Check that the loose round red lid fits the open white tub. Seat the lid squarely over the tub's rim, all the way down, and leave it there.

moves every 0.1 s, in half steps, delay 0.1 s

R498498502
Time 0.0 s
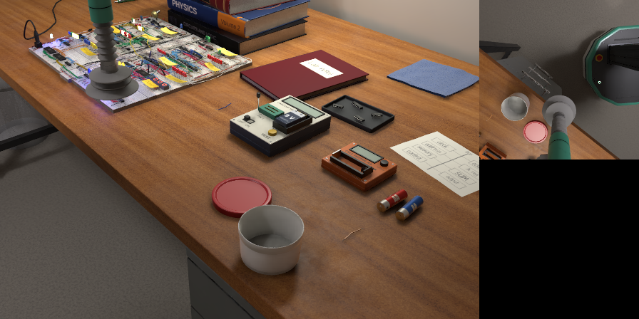C534 R472552354499600500400499509040e414432377

R506506514500500498500
R519516533500500496500
R530528555498500496500
R538538571498500496500
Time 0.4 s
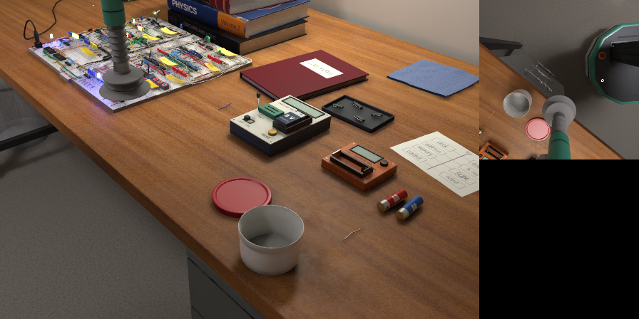C534 R475555358501600500400501509040e416433378

R545546577500500494500
R545550575500500494500
R543554573500500494500
R540556571500500494500
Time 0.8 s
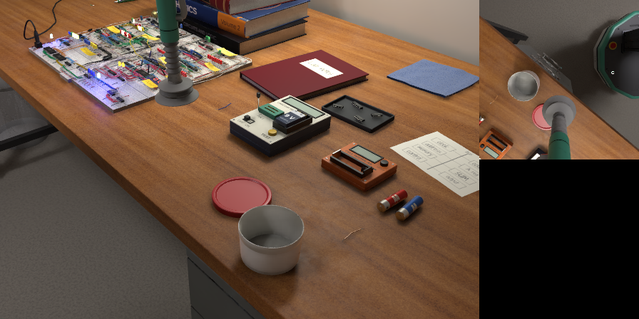C534 R484565374504600499400504509040e423440385

R538562567500500494500
R538566563500500494500
R534570559500500494500
R532574555500500494500
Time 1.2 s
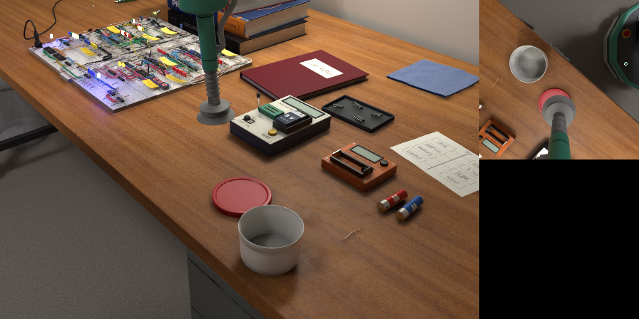C534 R493580388507600499401507509040e430452393

R526576547500500494500
R523572541
R517558531
R511542520
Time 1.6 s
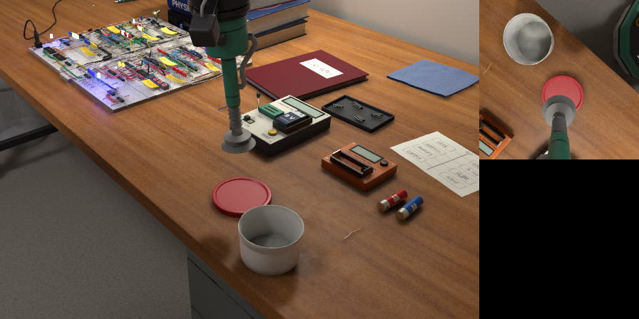C534 R498596398509600498401509509040e435468399

R506524510
hold
R500500502
hold
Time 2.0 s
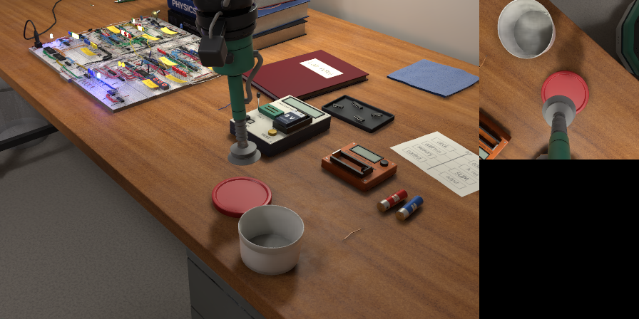C534 R500601400510600498401510509040e437475400

hold
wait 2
R496496502
hold
hold
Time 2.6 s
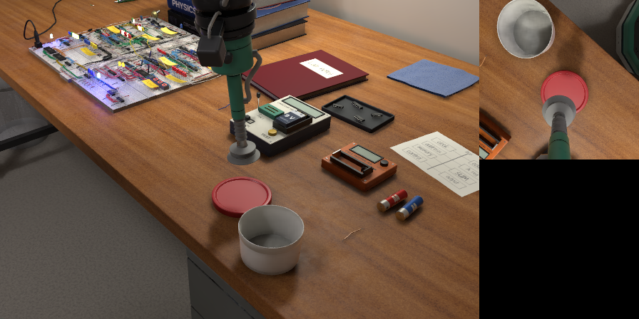C534 R499601400510599499401510509040e436475400

hold
R496516500
R496534500
R496550500
R498552500
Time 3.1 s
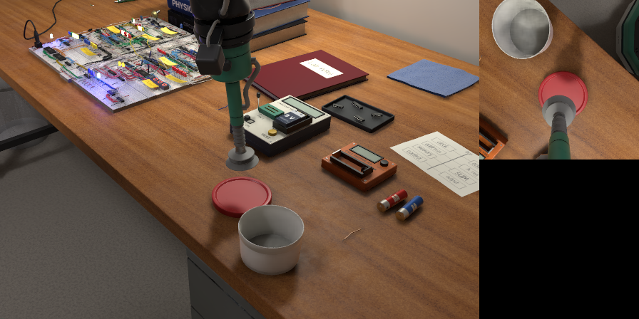C534 R499604400510600499401510509040e437478400

R496546500
R500534500
R500530500
R500526502
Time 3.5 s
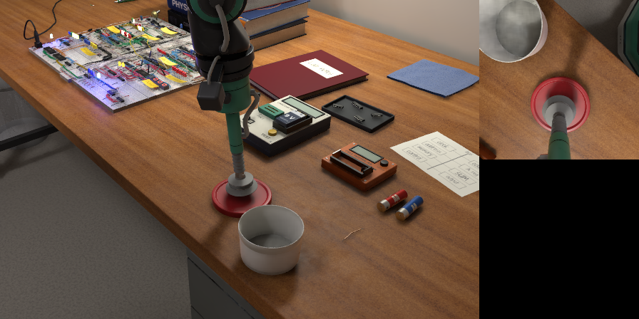C534 R499614400510600499401510509040e437487400

R500518502
R498512502500500500460
R498508500
hold
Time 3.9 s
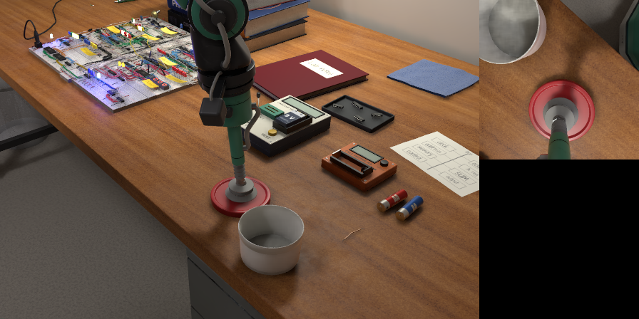C534 R499618400510600499401510509040e437492400

hold
R498480500
R498456498
R506428492500502500500
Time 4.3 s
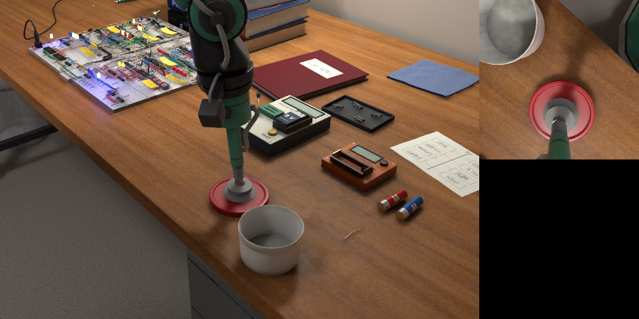C534 R498618400509600499401509509000e437492400

R505420484500504500500
R513434464500504500500
R514464447500504502500
R514488451
